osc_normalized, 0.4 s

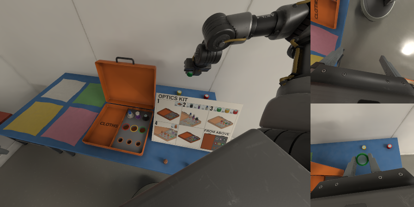R 528 -448 322, 57 -29 -77, -46 -89 0, 34. L 360 339 345, 0 0 -100, -87 50 0, 110. Base. Head -26 49. Camera 120 -34 681, 59 -29 -75, -43 -90 0

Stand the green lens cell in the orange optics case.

[0.014, 0.518, 0.044, -0.009, -0.007, -0.004, 0.48, 0.000, 0.000, 0.000, 0.000, 0.000, 0.000, -1.00, 0.000, 0.000, 0.000, 0.000, 0.000]
